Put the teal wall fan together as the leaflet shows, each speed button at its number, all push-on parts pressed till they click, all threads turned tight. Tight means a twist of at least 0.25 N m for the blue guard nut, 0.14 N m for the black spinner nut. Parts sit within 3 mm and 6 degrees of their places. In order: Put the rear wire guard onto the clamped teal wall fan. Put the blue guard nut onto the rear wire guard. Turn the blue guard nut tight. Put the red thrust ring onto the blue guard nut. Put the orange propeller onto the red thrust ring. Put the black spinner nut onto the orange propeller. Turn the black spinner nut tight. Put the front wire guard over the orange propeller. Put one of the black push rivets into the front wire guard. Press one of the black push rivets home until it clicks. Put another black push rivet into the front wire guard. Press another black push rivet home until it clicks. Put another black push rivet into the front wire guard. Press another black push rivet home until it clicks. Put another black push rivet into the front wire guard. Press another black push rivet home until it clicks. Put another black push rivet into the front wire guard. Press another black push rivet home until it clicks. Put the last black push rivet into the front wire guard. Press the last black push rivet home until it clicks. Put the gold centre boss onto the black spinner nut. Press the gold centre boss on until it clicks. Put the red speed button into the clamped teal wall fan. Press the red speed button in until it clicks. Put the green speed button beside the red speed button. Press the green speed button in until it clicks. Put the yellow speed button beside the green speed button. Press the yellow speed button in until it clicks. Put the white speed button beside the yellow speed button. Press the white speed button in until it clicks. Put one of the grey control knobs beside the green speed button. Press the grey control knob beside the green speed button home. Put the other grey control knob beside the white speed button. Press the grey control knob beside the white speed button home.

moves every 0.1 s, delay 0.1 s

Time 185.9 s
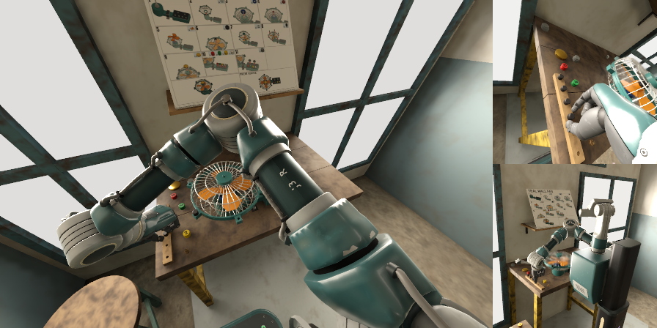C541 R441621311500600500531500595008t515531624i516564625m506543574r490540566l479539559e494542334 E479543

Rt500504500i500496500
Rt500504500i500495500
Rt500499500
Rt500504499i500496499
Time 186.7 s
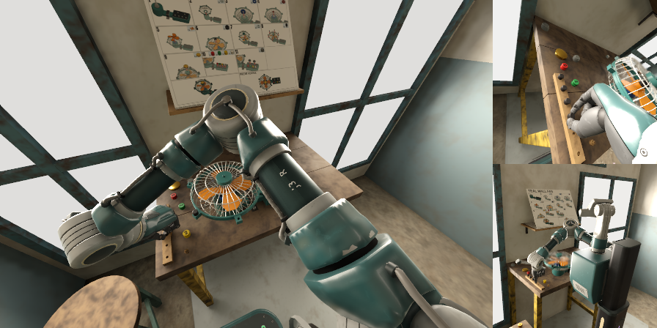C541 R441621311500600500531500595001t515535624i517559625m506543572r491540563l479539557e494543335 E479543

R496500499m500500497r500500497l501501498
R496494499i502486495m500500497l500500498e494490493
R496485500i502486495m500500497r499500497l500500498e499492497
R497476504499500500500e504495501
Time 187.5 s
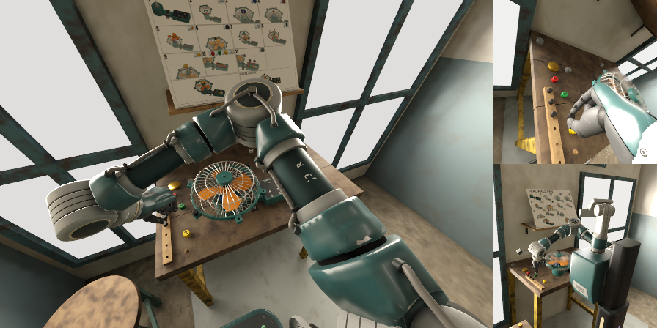C541 R445602320501600501527499596001t515535624i516559625m507543565r490541557l479541552e506536338 E479543

R520462541498493501500
R519468539499493501500
R517474534499494501500t503516495m500501499r500502499
R511485526499496500500
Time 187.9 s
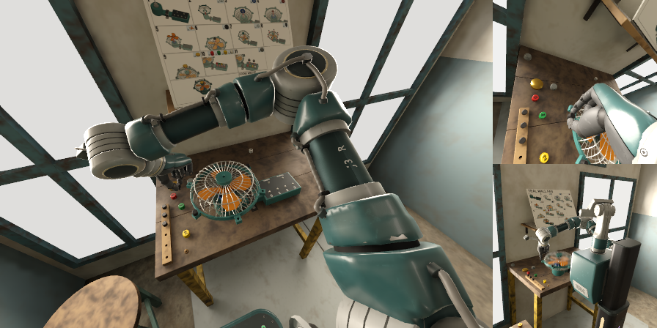C541 R453590334501600500518500598001t515535624i516559625m507544563r490542557l478542551e521531341 E479543

R506496519499497500500
R500509510
R497516504
R496513501
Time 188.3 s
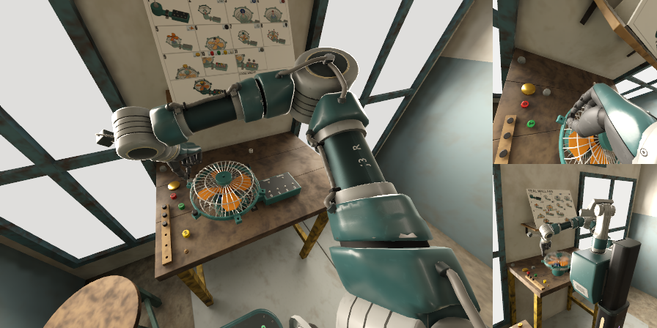C541 R458591341501600500514500599002t515536624i516559625m507545563r490543556l478542551e529532343 E479543

hold
hold
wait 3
R493501499
R491501499
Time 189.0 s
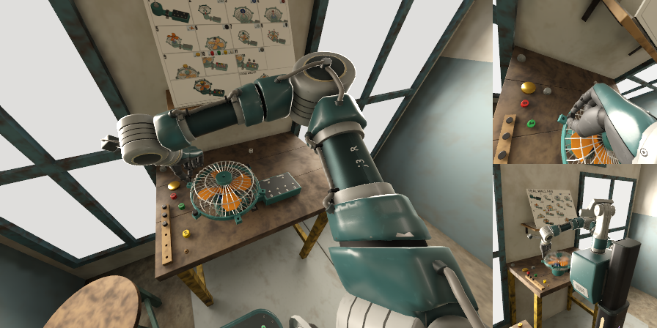C541 R458592341501600500515500599002t515536624i516559625m507545563r490543556l478542551e530533343 E479543

hold
hold
Rt504516494
hold
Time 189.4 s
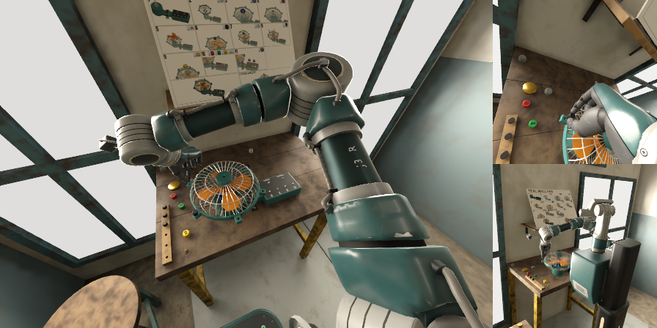C541 R457592341501600500515500599002t515536624i516559625m507545563r490543556l478542551e529533343 E479543

hold
R494503499
R494506499
R494507499
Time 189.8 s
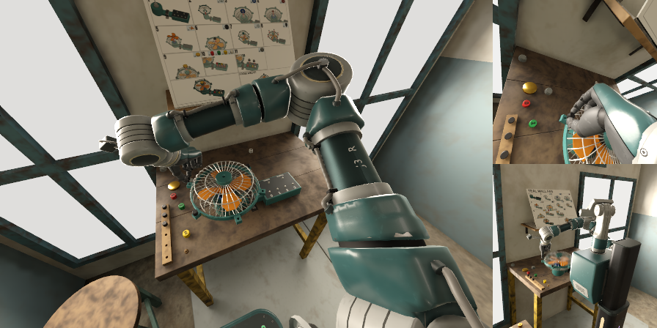C541 R457593341501600500515500599001t516536624i516559625m507545563r490543556l478542551e528533343 E479543

R494507500
R495506500
R495504500e504478492
R495502500
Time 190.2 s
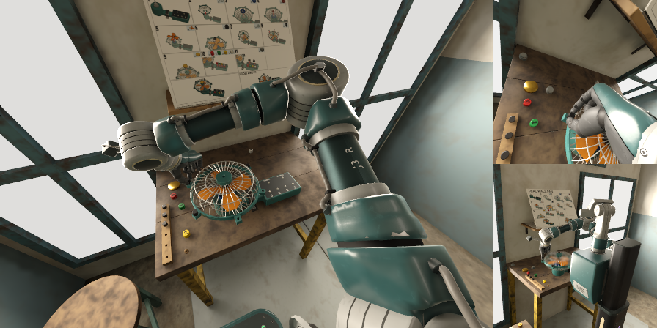C541 R457595341501600500515500599001t516536624i516559625m507545563r490543556l478542551e528534343 E479543

hold
hold
R495503500t501515494
R494504500
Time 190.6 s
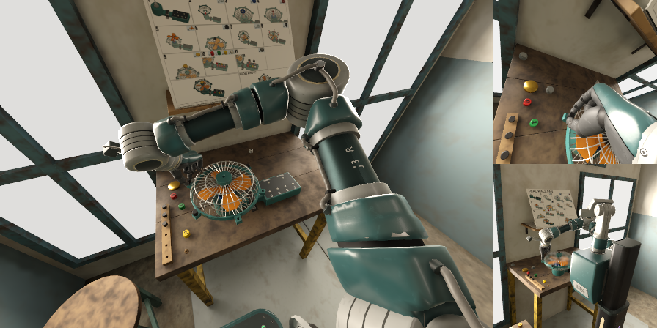C541 R457595341501600500515500599002t516536624i516559625m507545563r490543556l478542551e528534343 E479543

R494504500
hold
hold
hold
Rt501508498i501492498
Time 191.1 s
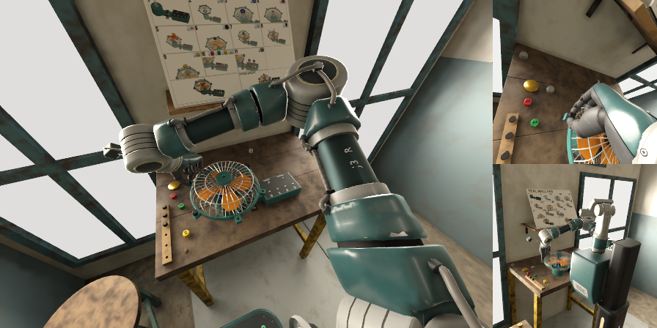C541 R457596341501600500515500599002t515536624i516559625m507545563r490543556l478542551e528534343 E479543

Rt500499500i500499500
Ri500501500
Rt500499500i500501500
Rt500499500i500502500
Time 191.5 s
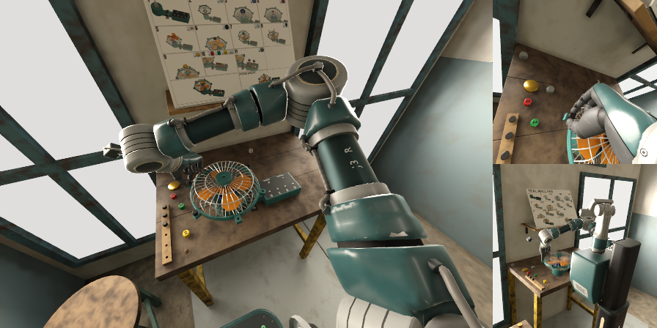C541 R457596341501600500515500599005t515534624i516561626m507545563r490543556l478542551e528534343 E479543

Rt500498500i499502500
hold
Rt500498500i500501500m500500502r500499502l500499501
Rt500498500i500501500m500497504r500497503l501497503
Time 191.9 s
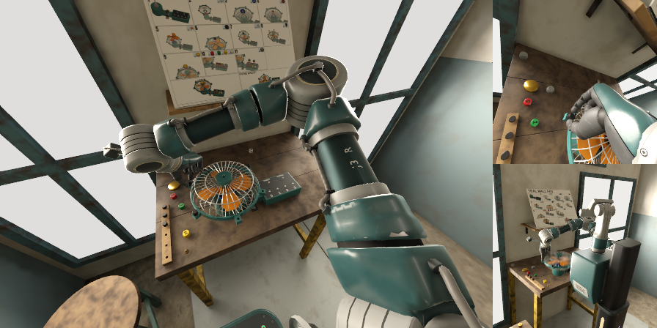C541 R457596341501600500515500599008t515532624i515563626m507545563r490543556l478541551e528534343 E479543

Rt500498500m500499505r500499505l501498505
R495499500m500498505r500499503
R495496500m499500507r500500502l500500502
R495493500r500500502l500500502
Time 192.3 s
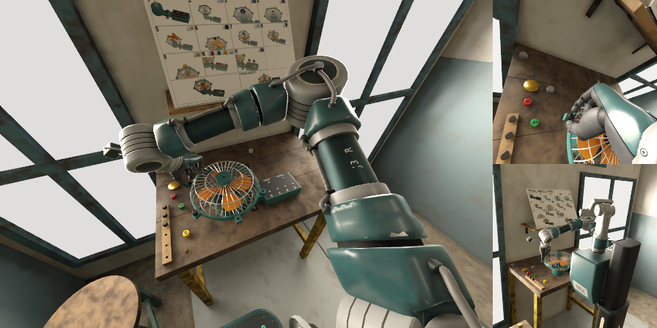C541 R457596341501600500515500599009t515530624i515564626m507543569r490541561l479539556e528534343 E479543

R495492501m500501504r500500502
R495494506r500500502
R496498513r500500502l500500502
R497501514r500500502
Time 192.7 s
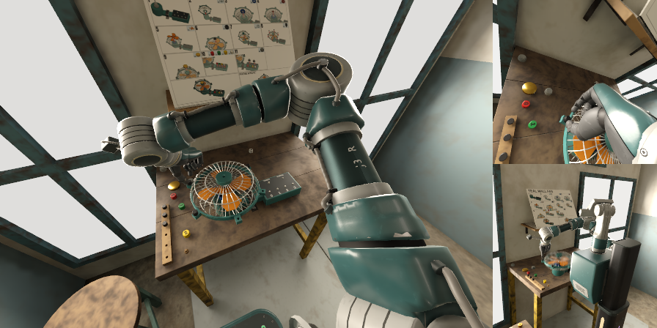C541 R457593343501600500515500599009t515530624i515564626m507543574r490541564l478539558e529533343 E479543

R496504508r500500502
R495506503l501500501
R494509500r500499501
R495510500
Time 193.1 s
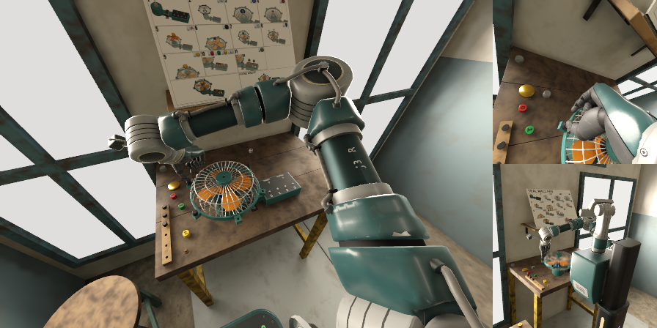C541 R457594346501600500515500599009t515530624i515564626m507543574r490541565l479539559e530534343 E479543

R495513500t500499501
R495513501
R495514501
R496510501t501498501
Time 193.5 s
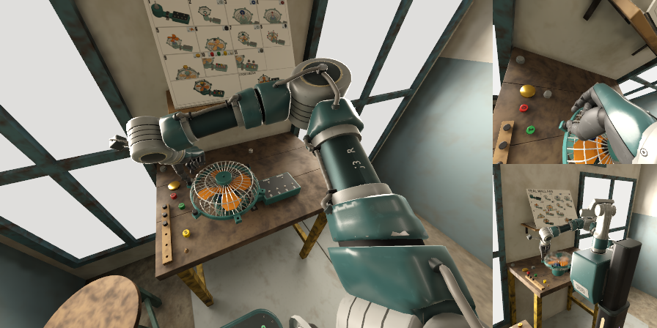C540 R457595346500600500515500599008t514531624i515564626m507543574r490540566l479539560e529535345 E479543

R496502500t502498501
R496498500
R495498499t501498501
hold
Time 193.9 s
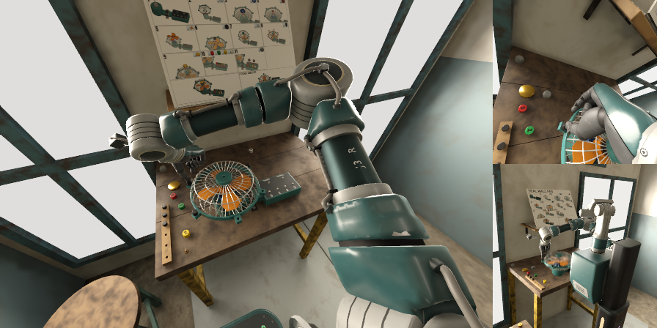C541 R457594346501600499515501599011t515528625i515564626m507543574r490540566l479539560e530535343 E479543

Rt500501500
hold
R495496500t500498500i500504500
R494488500499498501500e509471489
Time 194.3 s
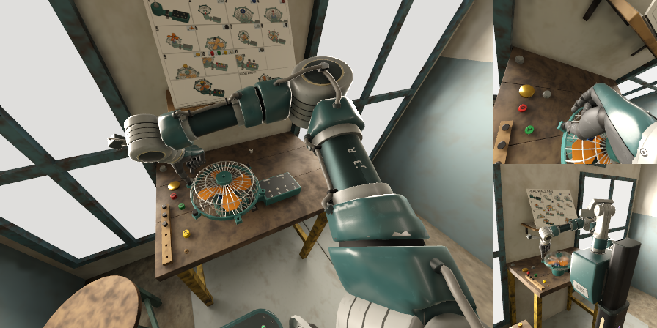C541 R457594345501600500515500599010t515529625i515564626m507543574r490540566l479539560e530534343 E479543

R492483498499492501500
R489486494499483500500
R485495490499472500500
R481502488499462501500
